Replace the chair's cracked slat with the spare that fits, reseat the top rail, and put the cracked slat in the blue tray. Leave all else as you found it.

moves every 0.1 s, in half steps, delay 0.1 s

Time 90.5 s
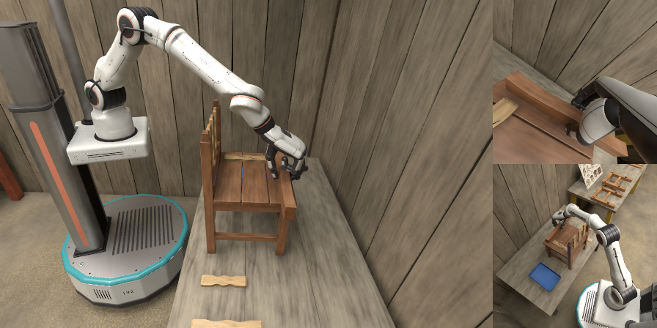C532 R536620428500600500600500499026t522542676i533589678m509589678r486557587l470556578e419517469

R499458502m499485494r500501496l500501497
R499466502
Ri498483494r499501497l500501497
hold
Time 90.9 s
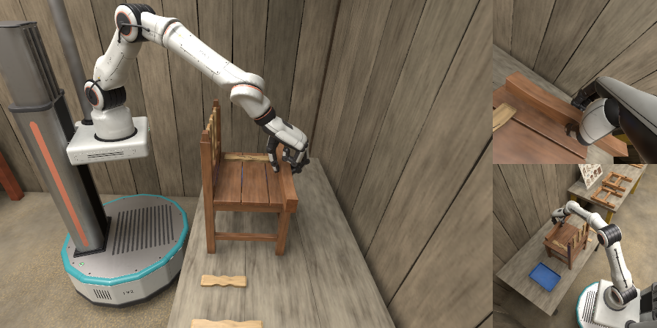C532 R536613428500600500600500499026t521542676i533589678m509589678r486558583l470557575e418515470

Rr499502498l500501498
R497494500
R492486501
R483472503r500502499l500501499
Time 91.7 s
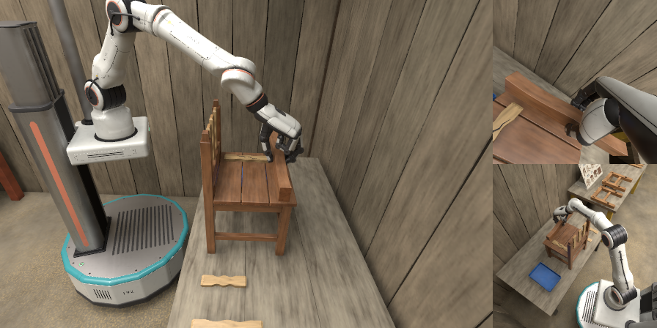C532 R528602429501600500600499499026t521542676i534589678m509589678r486561580l468560572e411509473

R417390518
R411388519
R409392519
R406396519
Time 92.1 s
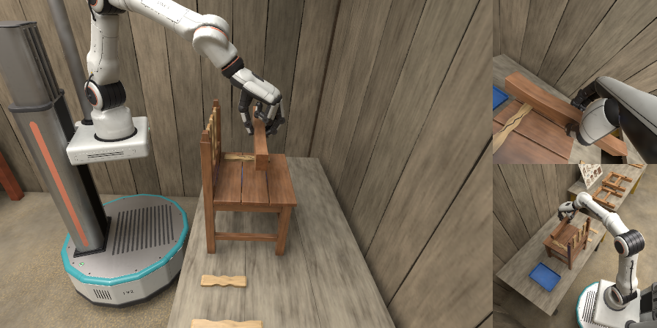C532 R511579432502600500600498499026t521542676i534589678m509589678r486561580l468560572e394497481

R399400522
R395412521503500502500
R390432521
R395458521
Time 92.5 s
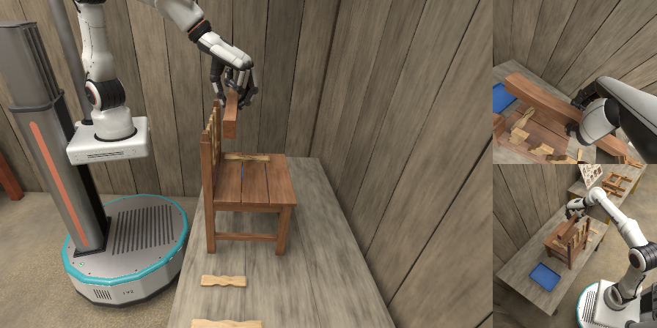C532 R490560437503600500600497499026t521542676i534589678m509589678r486561580l468560572e375491492

R420490517
R457514509
R486522502
R497514500
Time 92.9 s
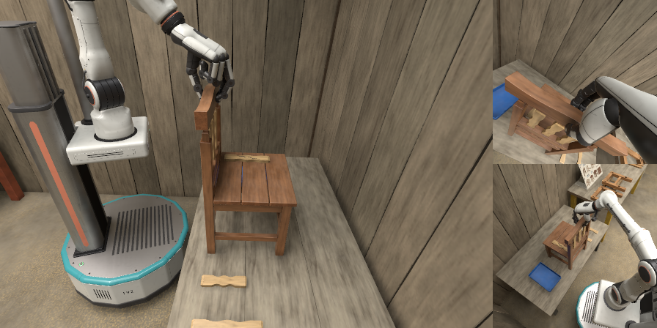C532 R475559440502600501600498499026t521542676i534589678m509589678r486561580l468560572e363490501

hold
R499498502
hold
hold
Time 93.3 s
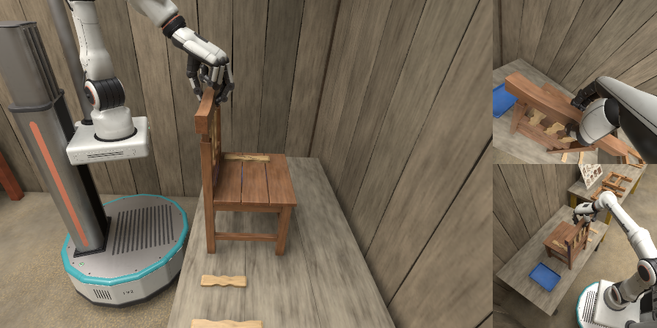C532 R475560440501600501600499499026t521542676i534589678m509589678r486561580l468560572e363490501

hold
hold
hold
R500498500
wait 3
R499500502
R500502503
R501504506
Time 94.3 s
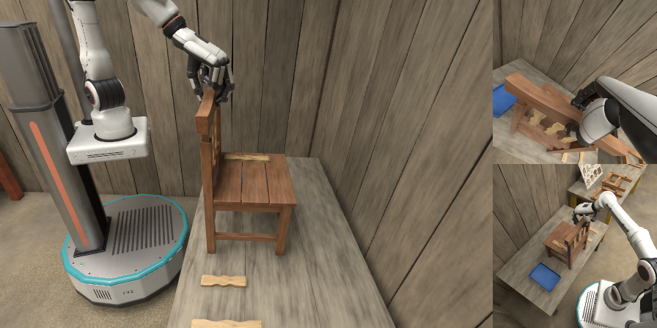C532 R476561440501600501600499499026t521542676i534589678m509589678r486561580l468560572e363490501

R501506506
R499506504
R500506503
R499508502
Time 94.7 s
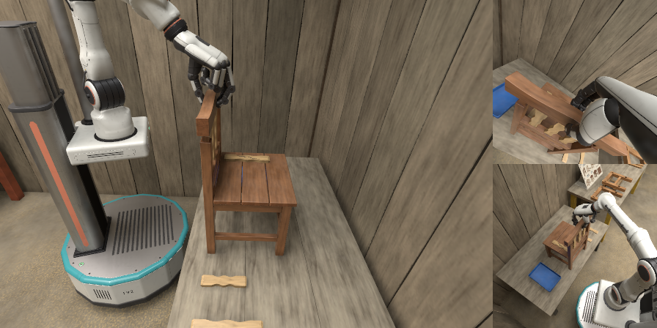C532 R476563440501600501600499499026t521542676i534589678m509589678r486561580l468560572e363490501

R500508500
R500506500498500499500
R500506500
R499508502
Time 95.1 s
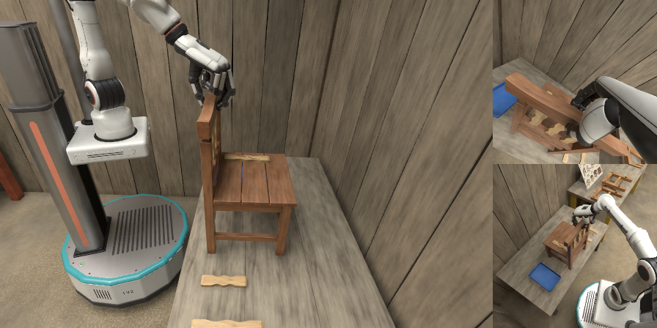C532 R476565440501600501600499499026t521542676i534588678m509589678r486561580l468560572e363490501

R500508500
R502508501
R502508501500500500500
R500508500
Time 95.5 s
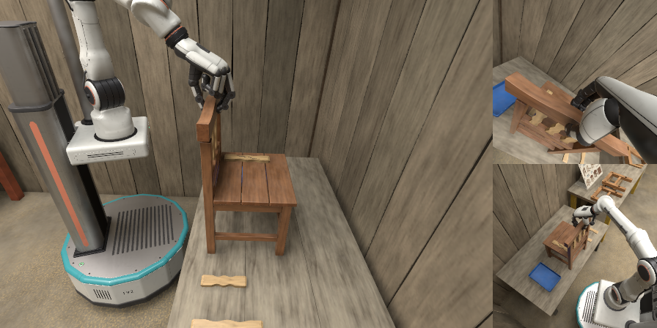C532 R476567440501600500600499499026t521541676i534588678m509589678r486561580l468560572e363490501

R500508500
R499508502
R499510502
R499510502
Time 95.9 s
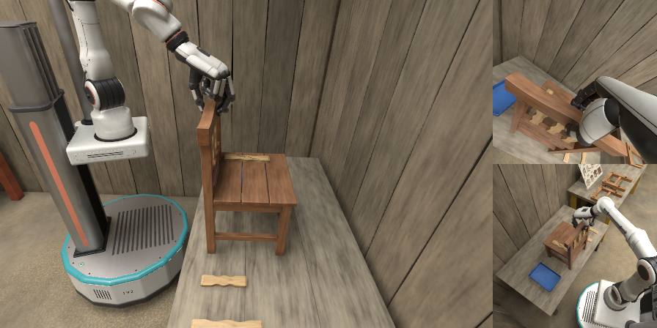C532 R476569440501600500600499499026t521542676i534588678m509589678r486561580l468560572e364490500

R499508502
R499508502
R500514500
R500518500
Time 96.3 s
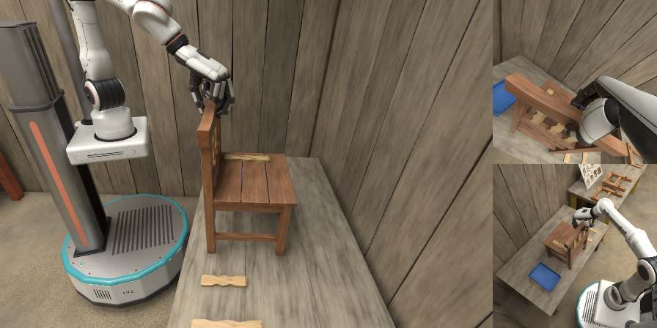C532 R476571441501600500600499499026t521541676i534588678m509589678r486561580l468560572e364490500

R499522502
R500498500
hold
hold
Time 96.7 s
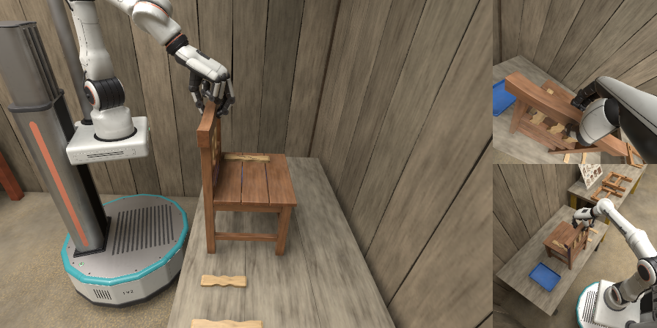C532 R476571441501600500600499499026t521541676i534588678m509589678r486561580l468560572e364490500

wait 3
R499500502t501516496i499492498m500492497
Rt500499500i500499500m500499500
Ri500501500m500501500
Rt500499500i500502500m500502500
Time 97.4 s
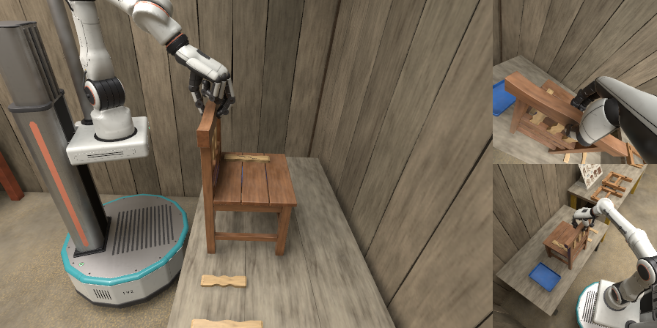C532 R476571440501600500600499499029t521539677i534589678m509589678r486561580l468560572e364490500

Rt500499500i500502500m500502500
Rt500498500i500503500m500503500
Rt500494500i500507500m500507500r500497504l501498505
Rt500495500r500496505l500498504
Rt500498500r500497509l501497508
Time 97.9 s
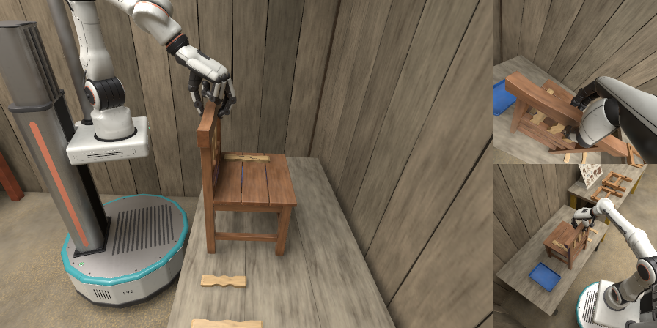C532 R476571441501600500600499499040t521535677i534595678m509596678r486559582l469558574e364490500

Rr500499507l501499505
R500490500r500500506l501500504
R500474500l501500502
R499450502r500500503l500500502
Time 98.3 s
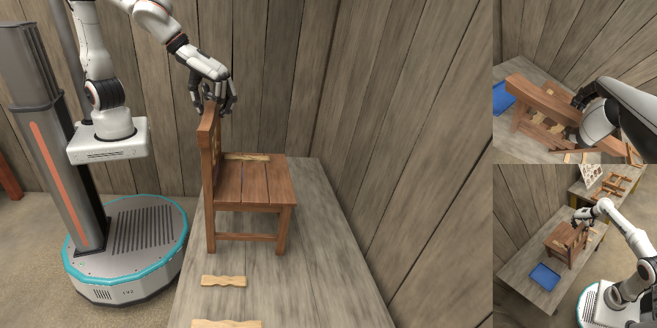C532 R476570441501600500600499499043t521534677i534598678m509598678r486557591l469557581e364490500

R499426502500500497500r500500503l500500502
R513416502495500487500l500500502
R536418508491502467500
R552438512493510458500l501499501
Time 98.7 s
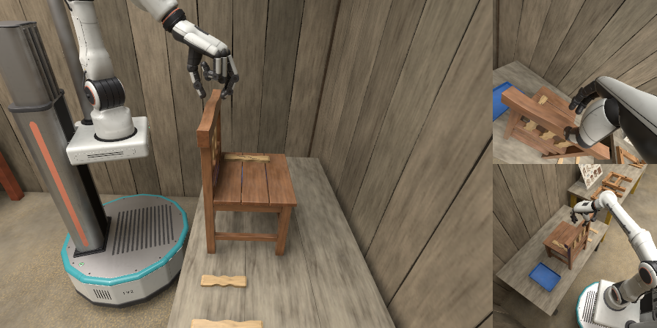C532 R479554441508600498600492499043t521534677i534598678m509598678r486557594l469556583e361490502

R558466511495522458500l501499501
R558492509500530461500
R550504506504532466500
R545510505506534470500
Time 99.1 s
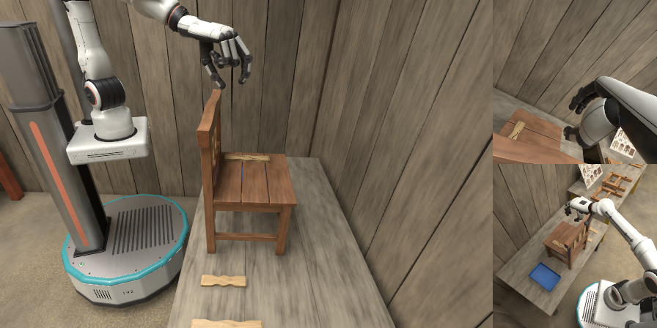C532 R492547442535593492592464483043t521534677i534598678m509598678r486557594l470555584e355490507

R544514507508534471500
R540516509508534471500
R538518509508536471500
R536520508508534474500
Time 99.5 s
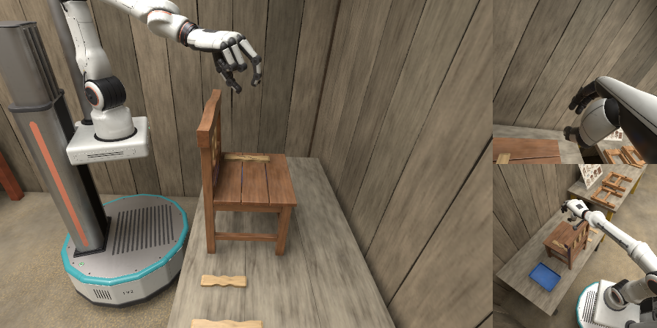C532 R502550443551585487575448459043t521534677i534598678m509598678r486557594l470555584e353491506

R535522510509534477500
R535524512509534477500
R531528515508534479500
R531532515508536479500
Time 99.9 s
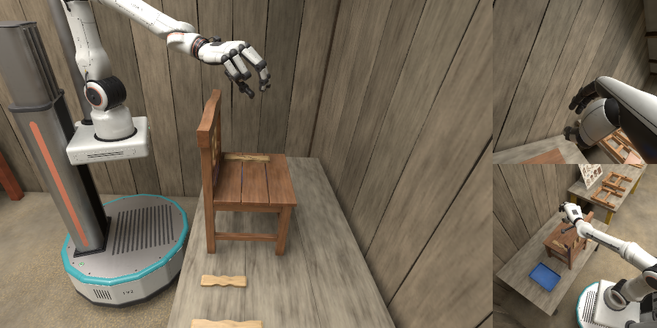C532 R510554444561576478552441438043t521534677i534598678m509598678r486557594l470555584e357490503

R530538516508536481500
R531550522508538489500
R532564527510542500500
R524582532516544516500
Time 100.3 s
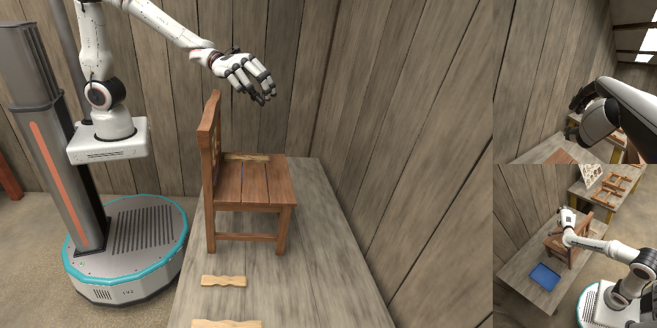C532 R517563447561571465525441424043t521534677i534598678m509598678r486557594l470555584e371490500

R511592532520538531500
R498600535529532539500
R485604536535526544500
R474606533542522544500
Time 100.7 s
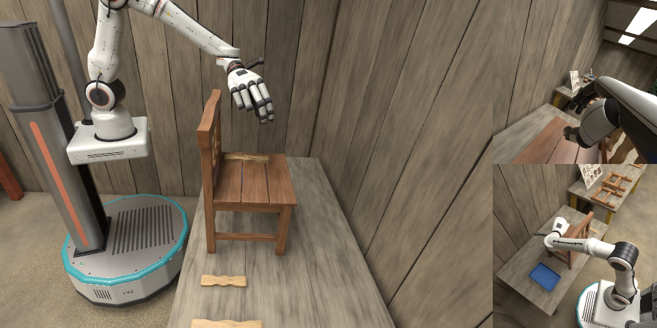C532 R517584455533588465513459410043t521534677i534598678m509598678r486557594l470555584e393495502

R467610533547520540500
R464604526546520532500
R465590519538520522500
R475570512525514513500
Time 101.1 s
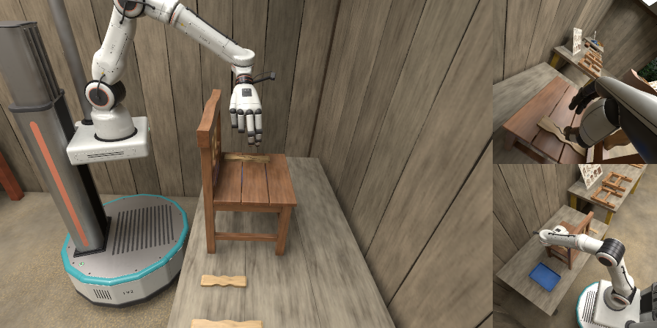C532 R509607463504600493504492400043t521534677i534598678m509598678r486557594l470555585e405500501

R488550504
R496530499
R498514499
hold
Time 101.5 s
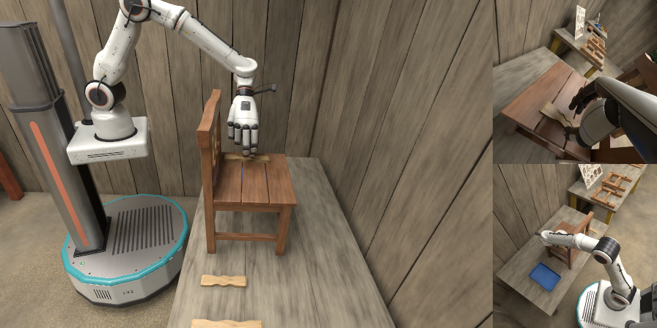C532 R506618464500600500500500400043t521534677i534598678m509598678r486557594l470555585e410503500

hold
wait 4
R497498498
hold
hold
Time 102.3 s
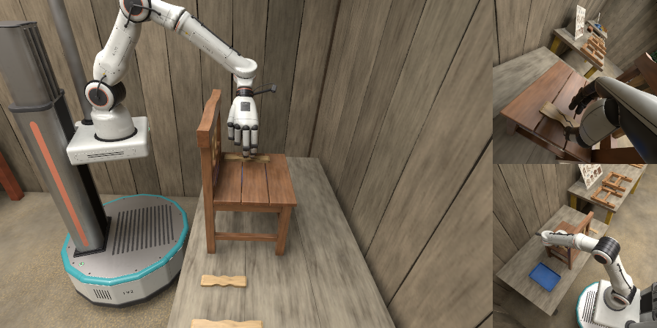C532 R506618464500600500500500400043t521534677i534598678m509598678r486557594l470555585e411503499

hold
R497500500
R496502499500502500500
R496504499
R496506499498502499500
R496506499498502499500
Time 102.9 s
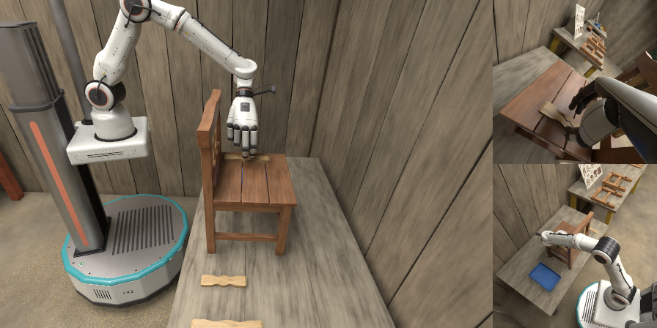C532 R506618464500600500499500400043t521534677i534598678m509598678r486557594l470555585e411503499

R494506501500504500500
R496506499
R497508500
R497510500
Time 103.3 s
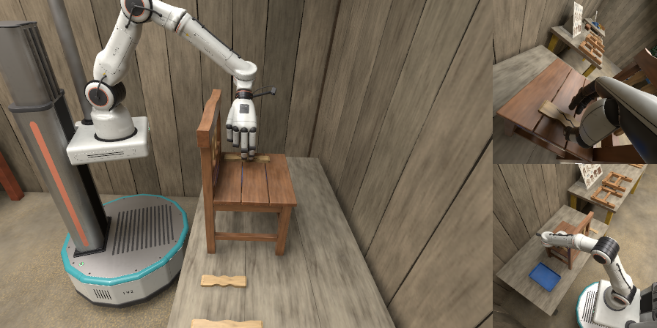C532 R505620464500600500497500400043t521534677i534598678m509598678r486557594l470555584e412504499

R497510500
R498508499
R500508500
R500510500
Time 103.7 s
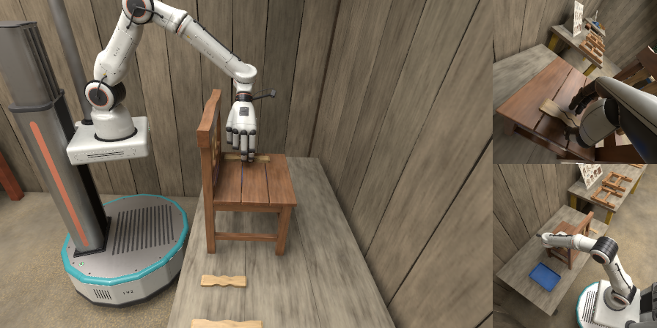C532 R505623464500600500497500400043t521534677i534598678m509598678r486557594l470555585e413504499

R498510499
R497508500
R497498500
hold
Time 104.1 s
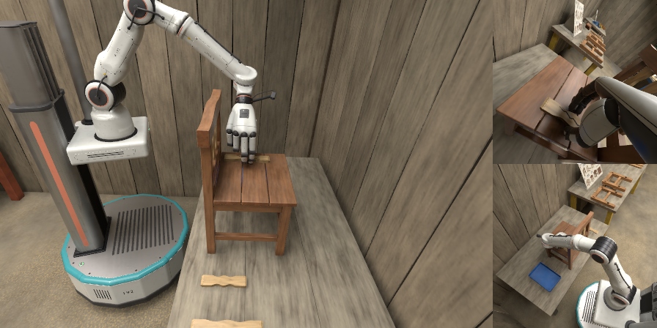C532 R505624464500600500497500400042t521535676i534598678m509598678r486557594l470555585e413505499

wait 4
R498504499
R498508499
hold
R496508499497500500500
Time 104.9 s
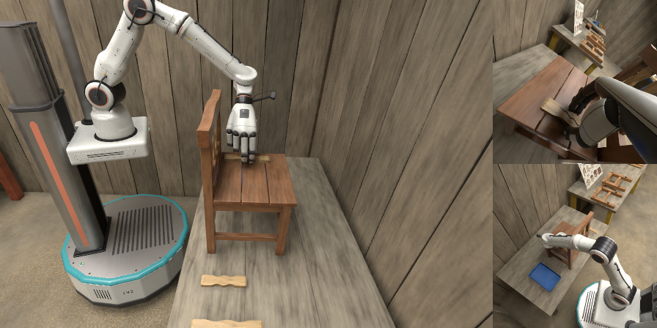C532 R505624464500600500497500400042t521534676i534598678m509598678r486557594l470555585e414505499

hold
hold
R497508500499500502500t501502500i500496500m500497500
Rt500505500i500494500m500495500
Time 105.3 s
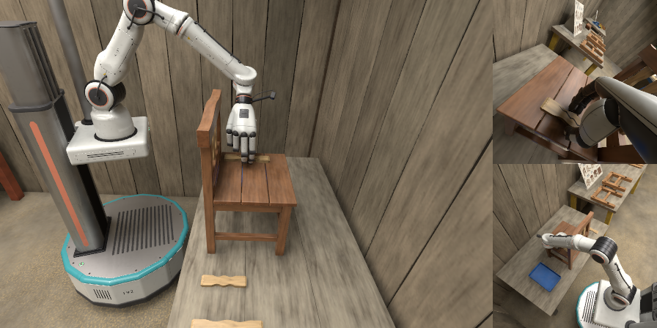C532 R505624464501600500497500400042t521535676i534598678m509598678r486557594l470555585e413505499

Ri500494500m500495500
Ri500493500m500495500
R497508498t500505500i500493500m500495500
Rt500505500i500493500m500494500
